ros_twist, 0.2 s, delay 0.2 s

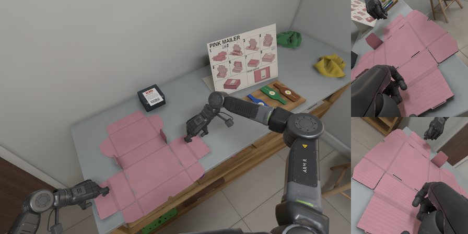R 545 -279 798, 1 5 -100, 6 100 5, 29, tips 16 17 107, 16 78 107, 6 44 74, -10 40 66, -21 39 59. L 534 205 777, 1 -5 -100, -6 100 -5, 29, tips 16 -16 107, 16 -77 108, 6 -44 74, -10 -40 66, -21 -39 60. Base. Camera 164 -11 1561, 56 -26 -78, -50 -86 -8

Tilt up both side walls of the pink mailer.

right_twist: {linear: {x: -0.001, y: -0.009, z: -0.027}, angular: {x: -0.01, y: -0.03, z: 0.04}}
right_gripper: {position: 0.029}
right_thumb: {thumb_x: 0.000, thumb_y: 0.000, thumb_z: 0.000}
right_index: {index_x: 0.000, index_y: 0.000, index_z: 0.000}
right_middle: {middle_x: 0.000, middle_y: 0.000, middle_z: 0.000}
right_ring: {ring_x: 0.000, ring_y: 0.000, ring_z: 0.000}
right_little: {little_x: 0.000, little_y: 0.000, little_z: 0.000}
left_twist: {linear: {x: -0.001, y: 0.001, z: -0.010}, angular: {x: 0.00, y: 0.00, z: -0.02}}
left_gripper: {position: 0.029}
left_thumb: {thumb_x: 0.000, thumb_y: 0.000, thumb_z: 0.000}
left_index: {index_x: 0.000, index_y: 0.000, index_z: 0.000}
left_middle: {middle_x: 0.000, middle_y: 0.000, middle_z: 0.000}
left_ring: {ring_x: 0.000, ring_y: 0.000, ring_z: 0.000}
left_little: {little_x: 0.000, little_y: 0.000, little_z: 0.000}
cmd_vel: {linear: {x: 0.000, y: 0.000}, angular: {z: 0.00}}
